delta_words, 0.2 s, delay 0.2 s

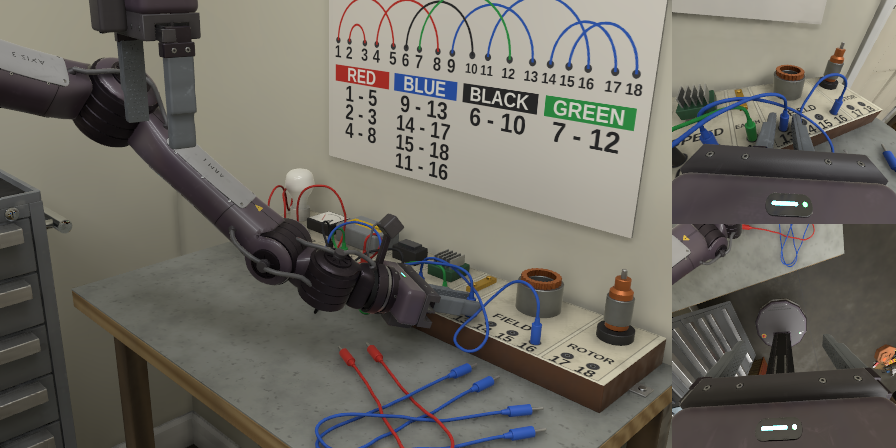R -156 133 633, 0 100 0, 52 0 -85, 110. L 182 452 923, 92 29 27, 28 0 -96, 22. Base. Camera 512, 0 34 94, 100 0 0

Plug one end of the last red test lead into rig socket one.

R right 0 tipaway 0 L left 33 up 29 near 10 tipaway 3 cw 1 tipleft 4 open 3
